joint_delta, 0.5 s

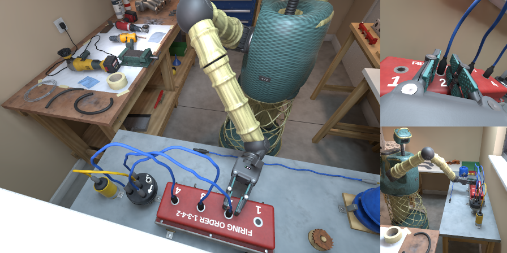R joints 125 3 41 105 19 77 139, 883 99 986, 100 3 1, 3 -100 1, 24. Torso joints 503. Base. Camera 1038 97 1536, -49 -37 -79, -52 85 -8

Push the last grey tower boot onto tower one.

R600546482629493400440500 B500500500
